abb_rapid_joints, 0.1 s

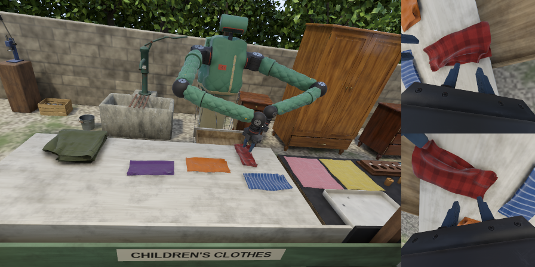R joints 76 18 -91 84 80 -87 -56, 799 67 902, -8 -4 -100, 84 54 -9, 41. L joints 76 54 -99 118 70 -56 -55, 672 160 896, 16 -32 -93, -81 49 -31, 38. Torso joints 764. Base. Camera 1838 -406 1565, -86 14 -48, 9 99 12
T_ROB_R: MoveAbsJ [75.9,17.6,-91.2,84.1,80.1,-86.7,-55.8], vmax, fine, tool0;
T_ROB_R: g_MoveTo 40.8;
T_ROB_L: MoveAbsJ [75.8,53.6,-98.6,118.4,70.1,-55.7,-54.5], vmax, fine, tool0;
T_ROB_L: g_MoveTo 38.4;
Set_torso [764.0];
Set_base [0.0,0.0,0.0];

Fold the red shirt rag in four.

T_ROB_R: MoveAbsJ [75.0,20.3,-90.1,87.6,80.4,-84.2,-48.0], vmax, fine, tool0;
T_ROB_L: MoveAbsJ [76.2,52.0,-97.8,116.5,72.2,-58.7,-47.9], vmax, fine, tool0;
T_ROB_L: g_MoveTo 42.4;
Set_torso [761.4];
Set_base [0.0,0.1,0.0];
